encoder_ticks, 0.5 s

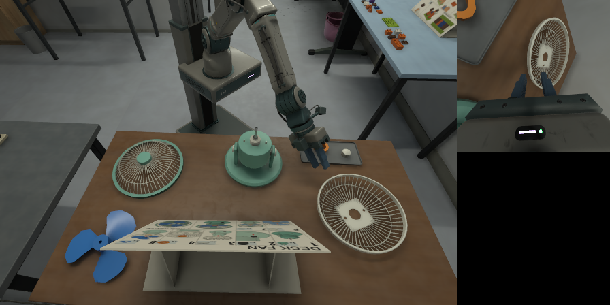R joints 18 42 1 87 58 14 22, 765 -178 843, 70 -1 -72, 72 -3 70, 30. Torso joints 393. Base. Camera 874 -643 1430, -46 39 -79, 68 74 -3
2254,2531,2054,3042,2705,2203,2295,30,393,0,0,2048

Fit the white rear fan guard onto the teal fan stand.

2255,2541,2057,3032,2700,2198,2283,30,393,0,0,2048
